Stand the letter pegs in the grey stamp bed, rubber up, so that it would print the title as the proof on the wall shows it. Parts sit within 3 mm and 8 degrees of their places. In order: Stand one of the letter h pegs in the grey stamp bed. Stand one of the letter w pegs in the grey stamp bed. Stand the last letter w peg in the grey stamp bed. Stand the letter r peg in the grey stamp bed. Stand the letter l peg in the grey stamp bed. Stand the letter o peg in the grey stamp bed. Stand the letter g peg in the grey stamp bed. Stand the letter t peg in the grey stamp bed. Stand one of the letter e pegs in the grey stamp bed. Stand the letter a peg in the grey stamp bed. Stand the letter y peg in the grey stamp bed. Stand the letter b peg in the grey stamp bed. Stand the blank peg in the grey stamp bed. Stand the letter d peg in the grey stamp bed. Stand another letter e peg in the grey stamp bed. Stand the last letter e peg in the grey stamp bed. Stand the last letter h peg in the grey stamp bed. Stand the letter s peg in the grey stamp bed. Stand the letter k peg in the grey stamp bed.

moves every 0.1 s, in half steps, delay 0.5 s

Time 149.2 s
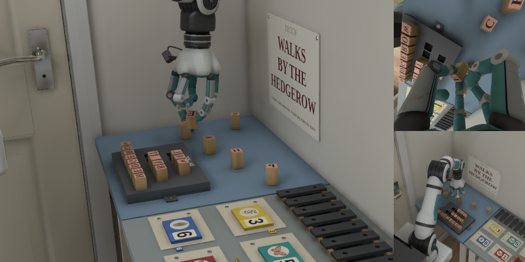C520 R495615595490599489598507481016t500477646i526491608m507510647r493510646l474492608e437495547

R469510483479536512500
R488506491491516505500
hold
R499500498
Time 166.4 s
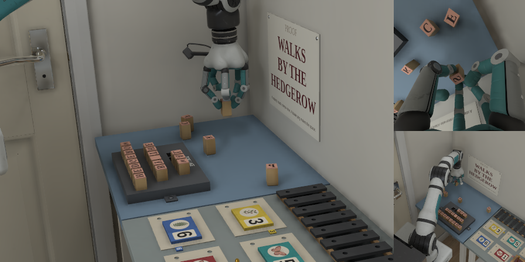C520 R513618625501600501596499528016t500477647i526491608m507510647r492510647l474492608e445517560

R428498413498402501500
R429500414498402501500
R443500431498422501500
R466498458500452500500
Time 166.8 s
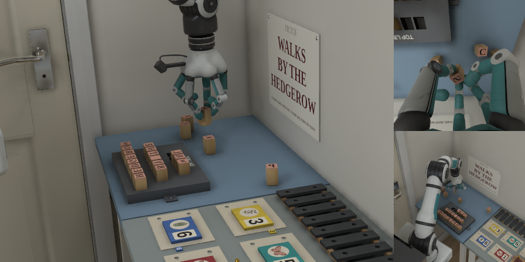C520 R501618611500600501566499575016t500477647i526491608m506510647r492510647l474492608e438499552

R483498480500478500500
hold
hold
R499504498498498501500
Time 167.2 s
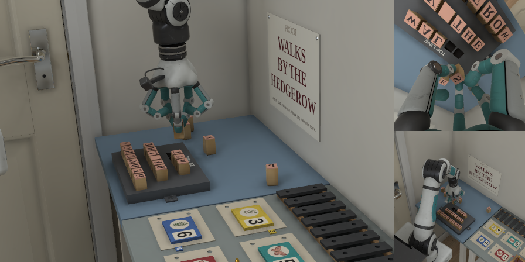C520 R484618590500600501491499600016t500477647i526491608m507510647r492510647l474492608e429486541

R499510498497494499500
R499518498497496499500
R500524500
R499526498500498500500
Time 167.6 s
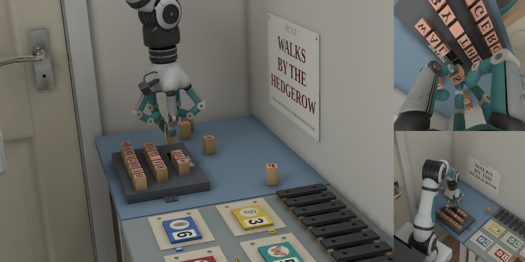C520 R481618586500600501476499597016t500477647i526491608m506510647r492510647l474492608e426483538

R498524497
R498520497
R499518498
R499514498
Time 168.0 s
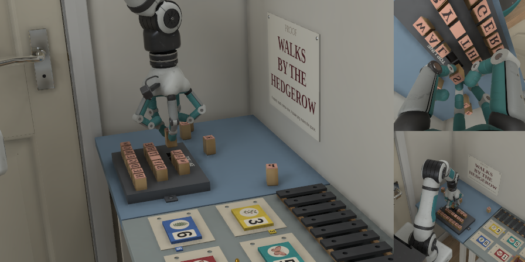C520 R480621586500600499473501596016t500477647i526491608m506510647r492510647l474492608e427484540

R499510498
R499506498
hold
hold
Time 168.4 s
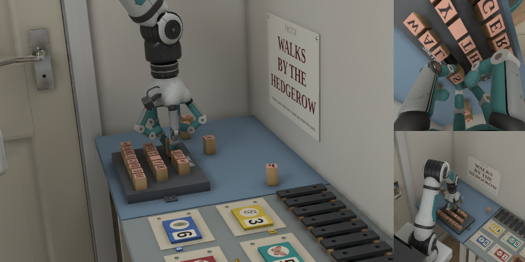C520 R480627586500600499472501596016t500477647i526491608m506510647r492510647l474492608e430487542

Rt500494500m504506500r497504500
Rt500491500r496506500
Rt500489500m505506500r496506500
Rt500496500m504504500
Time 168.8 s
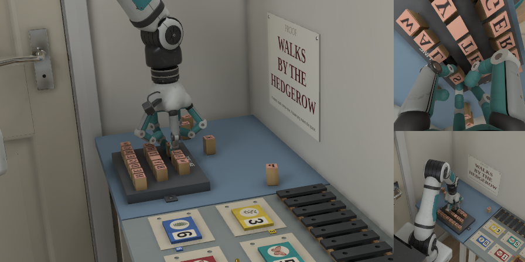C520 R480629586500600499472501596016t500476647i526491608m506510647r492510647l474492608e431488543

Rt500502500m501501500r500501500
Rt500505500m500499500
Rr501499500
hold
hold
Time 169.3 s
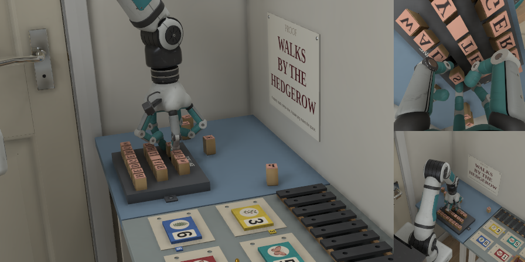C520 R480629586500600499472501596032t500467647i526491608m511515646r489515647l474492608e431488543

R501486497
R501474497500504500500
R504464500500514500500
R514458504500530500500
R529470511502556499500
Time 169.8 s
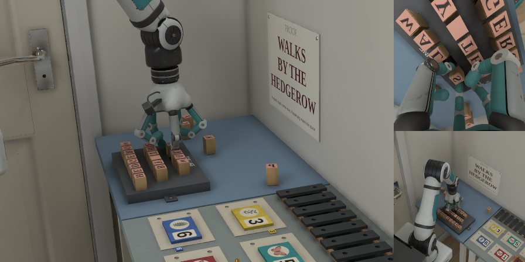C520 R480629586500600499472501596029t500471647i526491608m511515646r489515647l474492608e431488543

R543488514502580499500
R549498516500594500500
R550498517500598500500
R548498518502598499500
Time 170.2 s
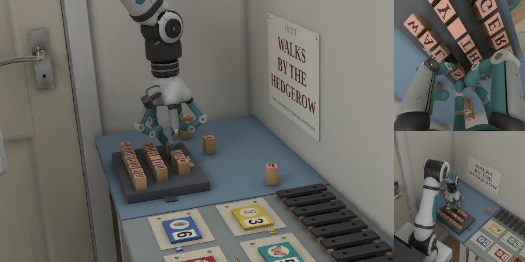C520 R481625586500600499477501597028t500471647i526491608m511515646r489515647l474492608e430486542

R548498518502596499500
R543504514500588500500
R537508511500574500500
R523506507501546497500
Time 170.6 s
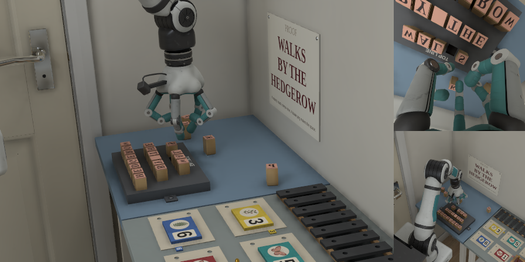C520 R490621590500600500531500595028t500471647i526491608m511515646r489515647l474492608e432488542

R508502502501520497500
R500500500502506499500
hold
R501498497500500500500
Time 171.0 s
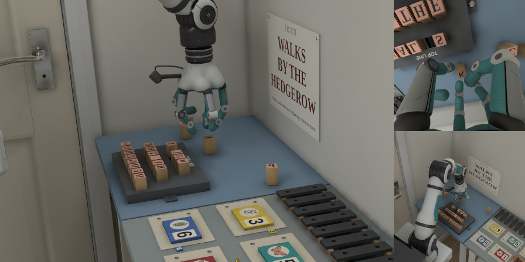C520 R500622594499600500586501551028t500471647i526491608m511515646r489515647l474492608e438494545

hold
R499500498
R499508498
R499516498
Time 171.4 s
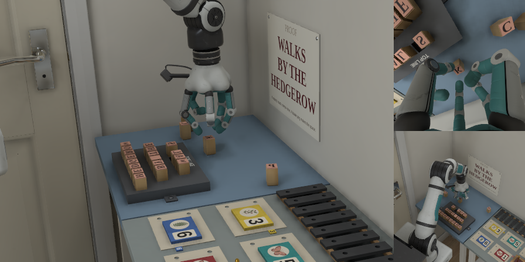C520 R503623595500600500595500531028t500471647i526491608m511515646r489515647l474492608e440497546

R499522498
R499526498
R498524497
R498516497
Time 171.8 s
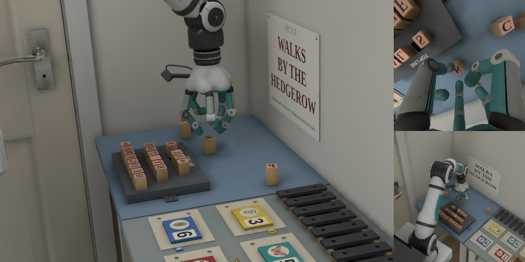C520 R504623595500600500595500531028t500471647i526491608m511515646r489515647l474492608e440497546

R498508497
hold
R499498498
hold
